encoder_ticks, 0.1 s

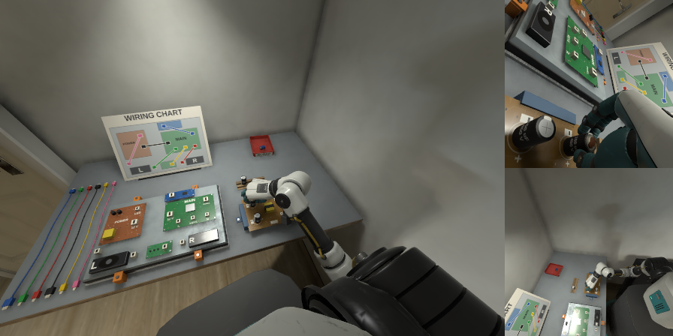R joints -5 22 132 45 -76 -43, 407 -200 68, 34 -1 -94, 50 85 17, 17, tips 16 30 124, 24 61 125, 6 63 126, -10 41 58, -21 40 52. Torso joints 382. Base. Head -25 45. Camera 73 -38 635, 63 -30 -72, -42 -91 1
1986,2304,3551,2559,1187,1558,17,16,30,124,24,61,125,6,63,126,-10,41,58,-21,40,52,382,0,0,2048,1764,2559

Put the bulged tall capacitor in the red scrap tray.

2008,2334,3576,2574,1175,1604,2,17,53,116,22,50,121,6,50,120,-11,42,56,-21,41,51,382,0,0,2048,1763,2559
